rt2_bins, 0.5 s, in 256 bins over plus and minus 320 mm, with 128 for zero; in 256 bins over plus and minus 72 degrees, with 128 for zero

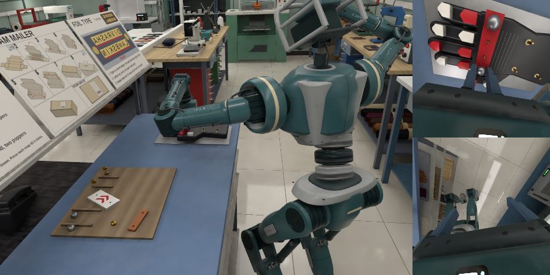R 312 -310 321, 0 0 -100, 0 -100 0, 110. L 494 303 57, -1 1 -100, -56 -83 0, 21. Base. Camera -787 800 646, 82 -38 -43, -44 -90 -5

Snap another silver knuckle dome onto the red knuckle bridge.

0 128 128 128 128 128 128 0 128 128 133 128 128 128 193 128 128 128
